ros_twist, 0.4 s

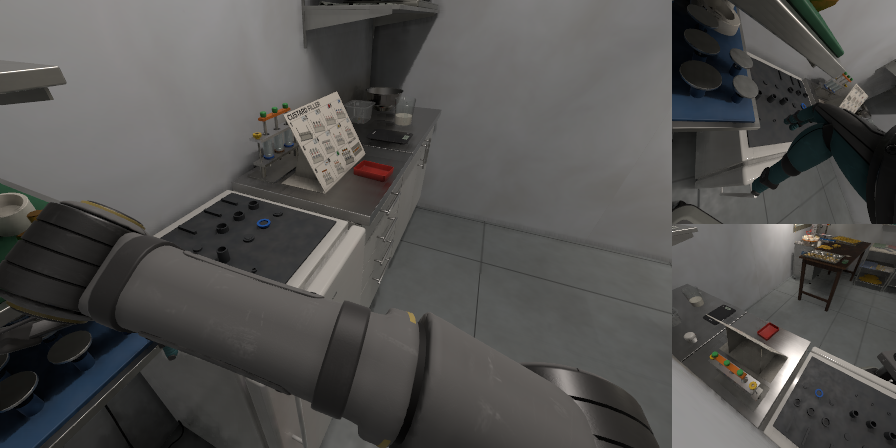R 311 258 208, 0 0 -100, 100 0 0, 81, tips 13 -10 103, 18 89 104, 3 89 105. Base. Head -18 35. Camera 22 134 524, 78 -25 -58, -31 -95 0

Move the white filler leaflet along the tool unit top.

twist: {linear: {x: 0.000, y: -0.002, z: 0.001}, angular: {x: 0.00, y: 0.00, z: 0.00}}
gripper: {position: 0.081}
thumb: {thumb_x: 0.000, thumb_y: 0.000, thumb_z: 0.000}
index: {index_x: 0.000, index_y: 0.000, index_z: 0.000}
middle: {middle_x: 0.000, middle_y: 0.000, middle_z: 0.000}
cmd_vel: {linear: {x: 0.037, y: -0.077}, angular: {z: 0.074}}
head: {pan: 0.00, tilt: 0.00}
